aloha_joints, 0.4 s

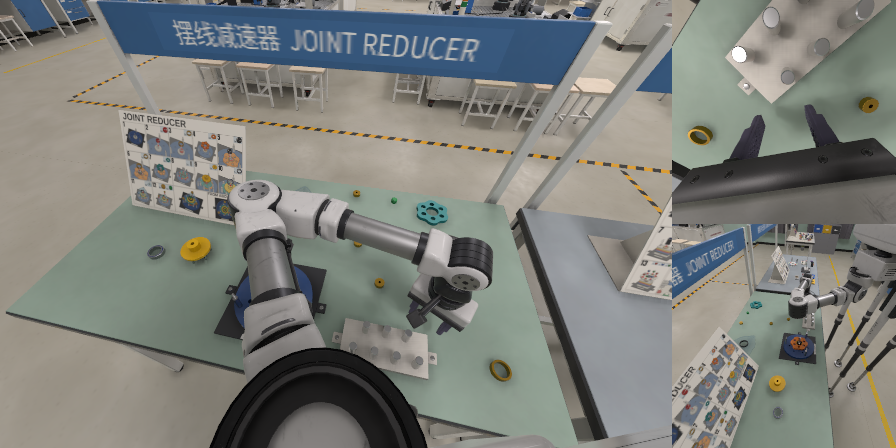R joints -18 86 94 140 96 91 -74, 432 -241 861, 1 1 -100, 75 67 1, 57. Torso joints 633. Base. Head -9 49. Camera 248 -12 1422, 65 -10 -75, -15 -99 0
[-0.320, 1.507, 1.648, 2.450, 1.671, 1.584, -1.289, 0.51, 0.633, 0.000, 0.000, 0.000, -0.149, 0.849]

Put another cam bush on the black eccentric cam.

[0.008, 1.498, 1.654, 2.346, 1.688, 1.568, -0.950, 0.51, 0.631, 0.000, 0.000, 0.000, -0.149, 0.849]
